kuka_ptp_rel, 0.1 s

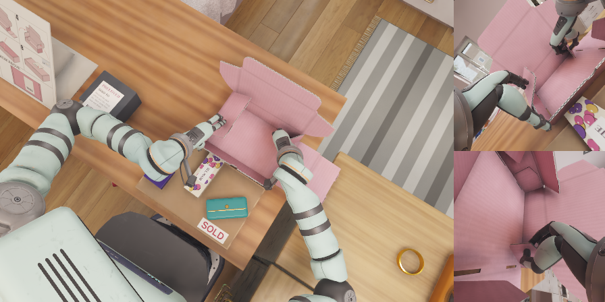R joints 46 44 -42 105 55 -70 19, 557 -135 35, 37 -18 -91, 60 79 9, 0, tips 15 30 91, 16 42 91, 5 38 52. L joints 52 36 -56 130 45 -114 107, 449 45 90, 33 -6 -94, -93 17 -33, 81, tips 13 9 104, 17 -90 104, 3 -87 105. Torso joints 259. Base. Camera 227 -119 976, 23 11 -97, 53 -85 2

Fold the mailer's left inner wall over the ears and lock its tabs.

L: PTP_REL {A1 -0.86, A2 0.16, A3 -2.10, A4 0.28, A5 -5.56, A6 1.21, A7 0.82}
L: SET_thumb({thumb_x 0.1, thumb_y -2.2, thumb_z 0.6})
L: SET_middle({middle_x 0.0, middle_y 1.6, middle_z 0.0})
